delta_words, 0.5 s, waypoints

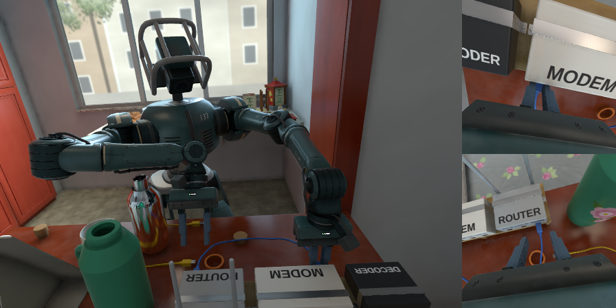R -110 405 474, 0 84 -54, -100 0 1, 44. L 172 459 437, 0 100 0, -100 0 0, 14. Base. Camera 533, -2 37 93, 100 6 0

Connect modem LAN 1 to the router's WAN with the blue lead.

R left 1 down 1 near 2 tipaway 0 L down 1 near 2 tipnear 1 close 13 B501500499
